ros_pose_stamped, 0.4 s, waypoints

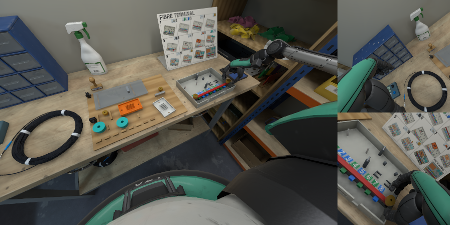R 479 -507 960, 0 0 -100, 93 38 0, 39, tips 15 20 124, 24 74 125, 6 74 126, -10 41 66, -22 39 59. L 361 378 1302, 0 -1 -100, -99 -16 0, 96, tips 15 12 123, 21 -106 124, 4 -106 125, -13 -107 122, -28 -104 102. Base. Head -18 52. Camera 94 -23 1363, 54 -19 -82, -30 -95 2
right_pose: {position: {x: 0.4795, y: -0.5073, z: 0.9599}, orientation: {x: 0.557, y: 0.830, z: 0.000, w: 0.000}}
right_gripper: {position: 0.0394}
right_thumb: {thumb_x: 0.0150, thumb_y: 0.0198, thumb_z: 0.1244}
right_index: {index_x: 0.0235, index_y: 0.0741, index_z: 0.1253}
right_middle: {middle_x: 0.0061, middle_y: 0.0744, middle_z: 0.1257}
right_ring: {ring_x: -0.0097, ring_y: 0.0407, ring_z: 0.0655}
right_little: {little_x: -0.0216, little_y: 0.0390, little_z: 0.0594}
left_pose: {position: {x: 0.3606, y: 0.3779, z: 1.3017}, orientation: {x: 0.763, y: -0.647, z: 0.003, w: 0.002}}
left_gripper: {position: 0.0960}
left_thumb: {thumb_x: 0.0151, thumb_y: 0.0120, thumb_z: 0.1231}
left_index: {index_x: 0.0211, index_y: -0.1057, index_z: 0.1242}
left_middle: {middle_x: 0.0040, middle_y: -0.1062, middle_z: 0.1253}
left_ring: {ring_x: -0.0125, ring_y: -0.1069, ring_z: 0.1215}
left_little: {little_x: -0.0281, little_y: -0.1044, little_z: 0.1022}
base: {forward: 0.0000, left: 0.0000, turn_left: 0.000}
head: {pan: -0.307, tilt: 0.906}

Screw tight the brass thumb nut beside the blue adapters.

right_pose: {position: {x: 0.4821, y: -0.5079, z: 0.9603}, orientation: {x: 0.195, y: 0.981, z: 0.000, w: 0.002}}
right_gripper: {position: 0.0396}
right_thumb: {thumb_x: 0.0151, thumb_y: 0.0198, thumb_z: 0.1244}
right_ring: {ring_x: -0.0097, ring_y: 0.0406, ring_z: 0.0654}
right_little: {little_x: -0.0214, little_y: 0.0391, little_z: 0.0595}
left_pose: {position: {x: 0.3610, y: 0.3779, z: 1.3015}, orientation: {x: 0.763, y: -0.647, z: 0.003, w: 0.002}}
